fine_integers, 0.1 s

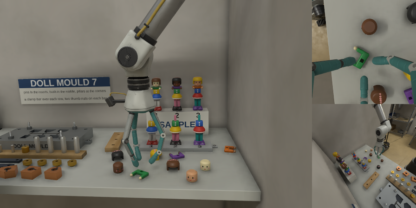R 145 -435 44, 0 0 -100, 66 -75 0, 37, tips 0 -25 200, 21 12 200, -21 13 199. Base. Camera -541 -339 344, 96 -20 -20, -21 -98 -3
14546,-43463,4443,29360,11127,59,3662,0,-2463,19955,2142,1237,19981,-2129,1265,19943,0,0,0

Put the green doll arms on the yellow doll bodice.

14575,-43560,3445,29486,11032,-5,3667,0,-2468,19952,2153,1234,19976,-2140,1264,19938,10,9,2
